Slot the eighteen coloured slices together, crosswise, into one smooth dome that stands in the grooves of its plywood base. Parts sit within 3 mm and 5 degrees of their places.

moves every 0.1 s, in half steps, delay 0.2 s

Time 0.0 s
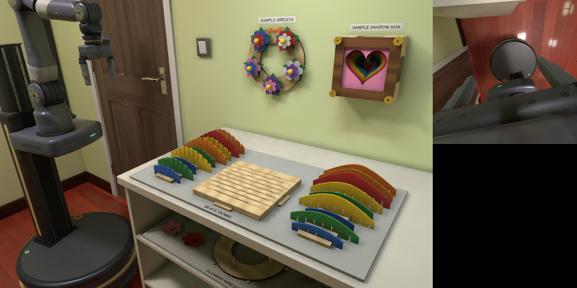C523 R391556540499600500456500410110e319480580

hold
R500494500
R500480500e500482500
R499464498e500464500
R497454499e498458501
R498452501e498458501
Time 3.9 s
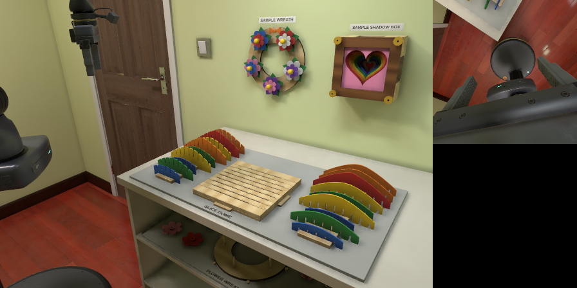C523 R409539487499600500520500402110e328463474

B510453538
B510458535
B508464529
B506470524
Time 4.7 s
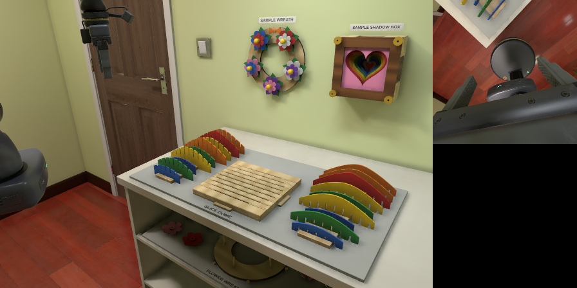C523 R422539473499600500541500409110e346463442

hold
hold
hold
hold
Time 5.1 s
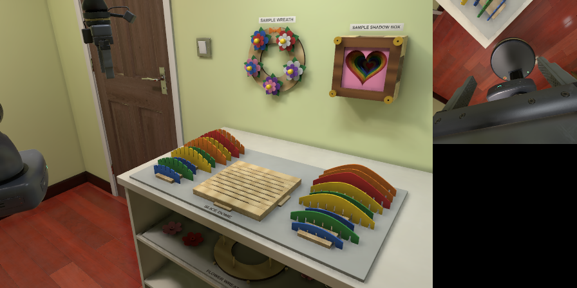C523 R422539473499600500541500409110e346463442

B501497503
B504490509
B509479518
B514468526
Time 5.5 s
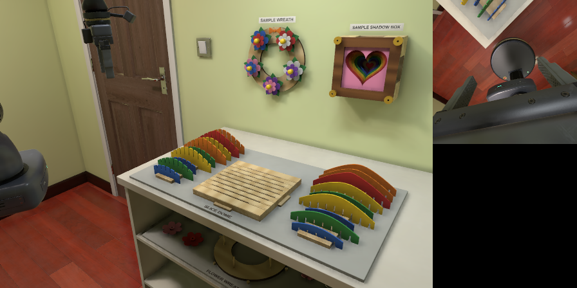C523 R423539473500600499543500410110e347463441

B518460534
B522454541
B525448546
B526443549
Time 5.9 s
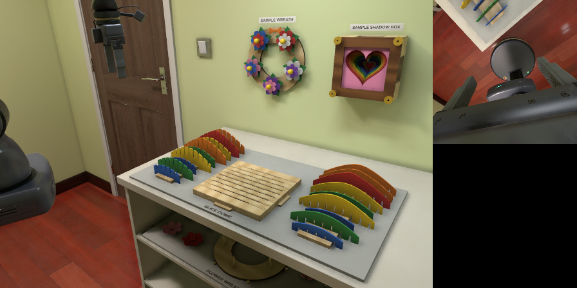C523 R433539470500600500551500414110e361463431

B527442551
B527442551
B527443550
B526445548
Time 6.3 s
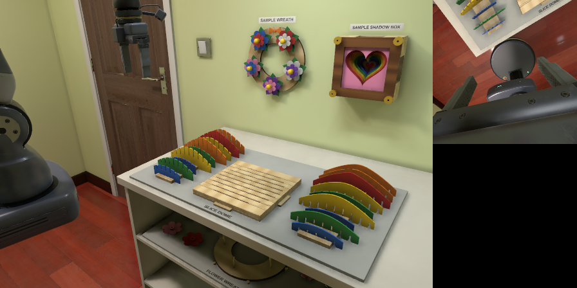C523 R447539468500600500563500422110e378463421

B523452542
B519458537
B515465530
B511474523
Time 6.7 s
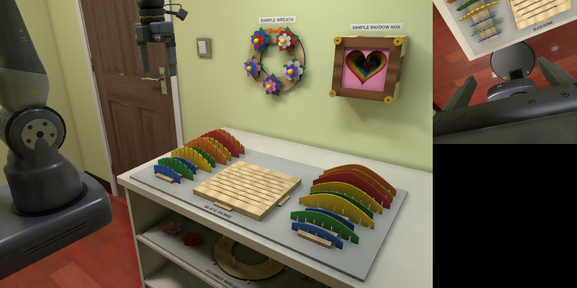C523 R462539468499600499574500432110e404463410

B507485514
hold
hold
hold
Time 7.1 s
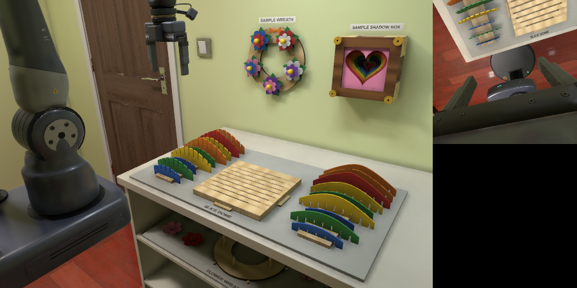C523 R467539469499600499577500436110e411463408

hold
hold
R499508503500508500460
R495518508500516500460
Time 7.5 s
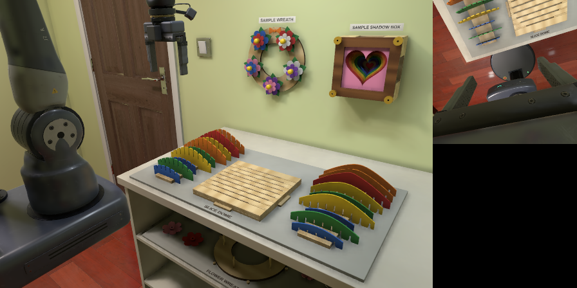C523 R466539469500600499577500436110e411463408

R493528511500526500460
R489534513500534500460
R489540516500536500460
R490540518502536499460
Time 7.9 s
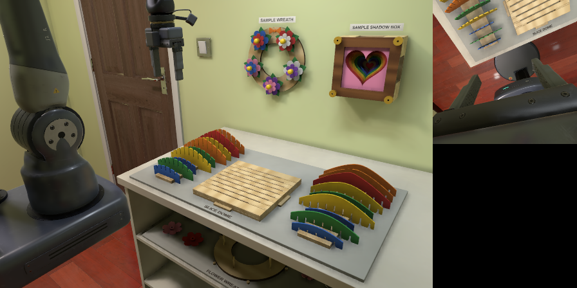C523 R465544471500600499566500425088e412463409

R489540516503538501460
R489538516501538502460
R489538516500538500460
R489540516500536500467
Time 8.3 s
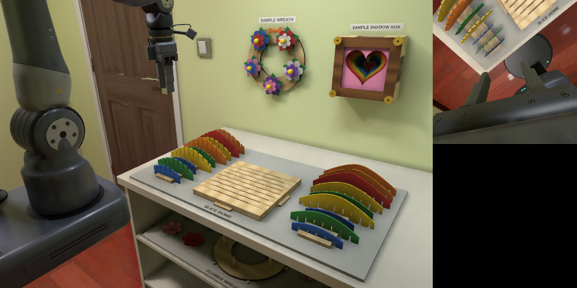C523 R462554475499600500539500408048e415463413

R487540517500536500500
R490540518500538500500
R490540518502538499500
R489540516503538501500
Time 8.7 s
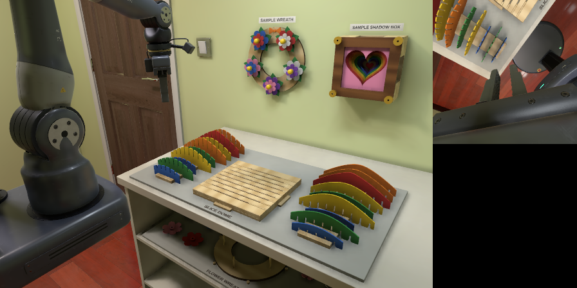C523 R460563479500600499511499401015e418464418

R489538516501538502500
R489538516500536500500
R489540516500536500500
R489540516502538499500
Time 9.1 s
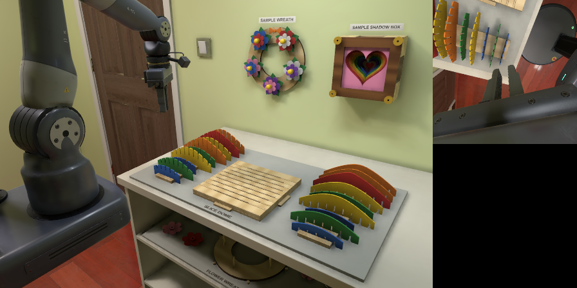C523 R458570483499600500486499401015e420465423

R489540516502538499500
R489538516500538500500
R489538516500536500500
R489538516503534501500
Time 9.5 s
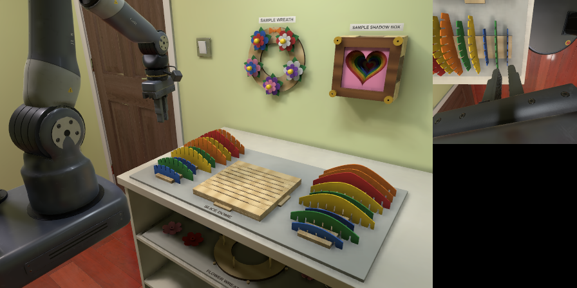C523 R455581487500600499455500411015e423467431

R491530512503528501500
R494518506500518500500
R498508501500510500500
hold
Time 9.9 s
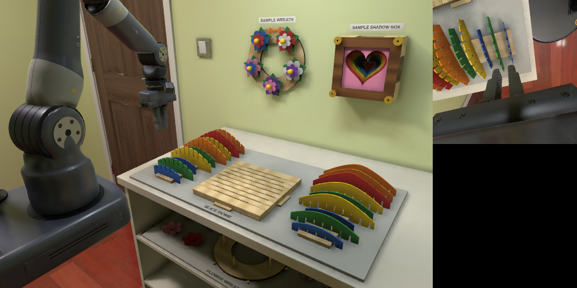C523 R453587490500600500437500422015e425469437

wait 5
R499498498
hold
R501498497
hold
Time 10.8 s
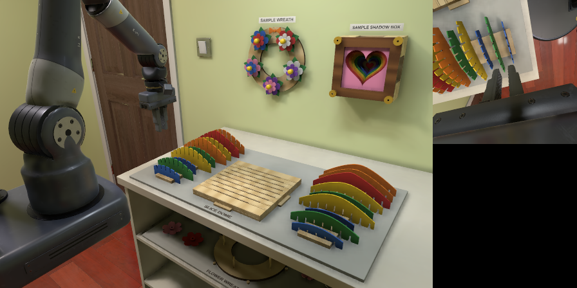C523 R453588490500600500436500423015e425469437

R501500497
R500506493
R502518487
R504550484498498501500
R505580481
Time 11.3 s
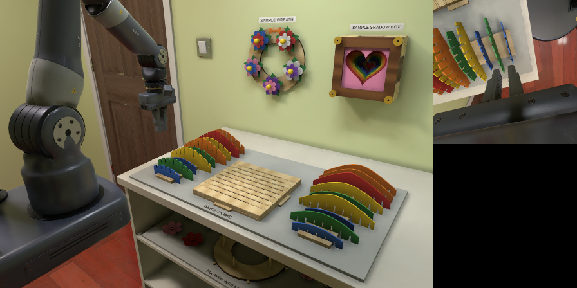C523 R453589489500600500436500423015e425469437

R503592482
R502584487
R500566493
R501548497
